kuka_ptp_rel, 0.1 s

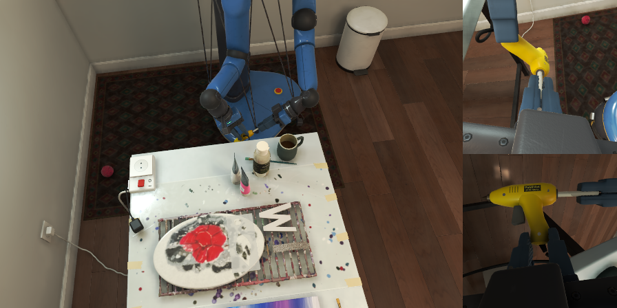R joints 70 -9 119 33 -110 155, 281 -445 709, 46 21 -86, 45 78 43, 23. L joints -51 37 38 60 -71 -120, 312 -355 685, -51 -67 -54, -59 73 -35, 5. Torso joints 523. Camera 772 -1049 1886, -34 37 -86, 78 62 -5

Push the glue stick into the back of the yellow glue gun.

R: GRIP(0.7)
L: GRIP(0.0)
